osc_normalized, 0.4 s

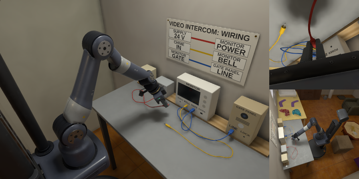R 585 -61 88, 40 -26 -88, 55 83 0, 11. Base. Camera -36 -611 768, 49 66 -56, 77 -64 -8

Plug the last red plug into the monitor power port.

[0.210, -0.010, -0.041, -0.003, -0.005, 0.580, 1.00, 0.000, 0.000, 0.000]
